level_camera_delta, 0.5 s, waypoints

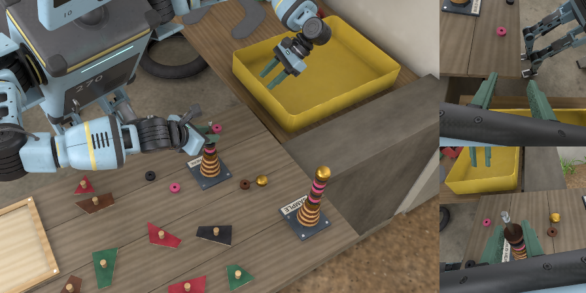R -16 853 728, 59 60 54, 67 0 -74, 28. L 162 917 1012, -66 71 -24, -36 -1 93, 48. Base. Camera 1033, 1 78 63, 100 -1 0

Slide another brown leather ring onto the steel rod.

R500516500500500500491 L500500500 B500500500
